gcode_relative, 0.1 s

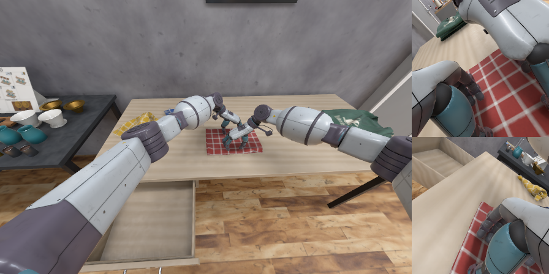R 711 -200 823, -1 3 -100, 0 100 3, 55, tips 21 20 153, 30 96 155, 6 96 155. L 840 -199 826, 0 -2 -100, 0 100 -2, 55, tips 21 -20 153, 30 -96 155, 6 -96 154. Base. Head -3 46. Camera 194 -4 1449, 70 -3 -72, -5 -100 0

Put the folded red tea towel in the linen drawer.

T1 G91 G1 X0.3 Y-0.3 Z-2.9 A0.0 B0.0 C0.0 S55.4
T2 G91 G1 X0.1 Y-0.1 Z-2.2 A0.0 B0.0 C0.0 S55.7
